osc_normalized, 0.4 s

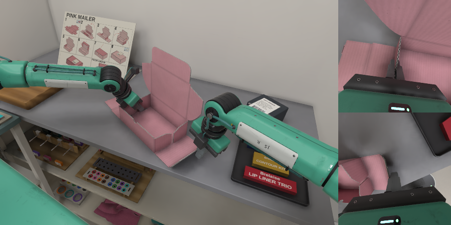R 567 -83 896, 7 19 -98, -32 -92 -20, 0. L 686 241 870, 52 -18 -84, -32 -95 0, 2. Base. Camera 99 -220 1423, 69 38 -61, 51 -86 4

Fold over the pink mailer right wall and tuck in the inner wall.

[0.044, 0.119, -0.171, -0.259, 0.093, 0.002, 1.00, 0.002, 0.003, -0.002, 0.000, 0.000, 0.000, 1.00, 0.000, 0.000, 0.000]
